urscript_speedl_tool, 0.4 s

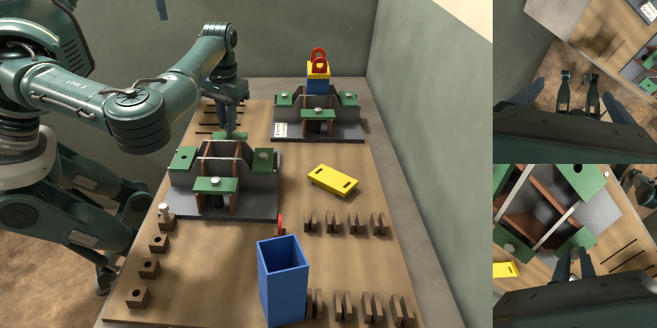R -68 428 734, 0 100 -1, -80 1 60, 18. L -248 222 1025, 0 100 0, 27 0 -96, 110. Base. Camera 549, -3 60 80, 100 5 0

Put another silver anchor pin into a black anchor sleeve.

speedl(in_tool([0.000, 0.000, 0.044, 0.00, 0.00, 0.00]), a=5) # right
rq_move(255) # right
speedl(in_tool([0.000, 0.000, 0.000, 0.00, 0.00, 0.00]), a=5) # left
rq_move(0) # left
set_base([0.000, 0.000, 0.000])
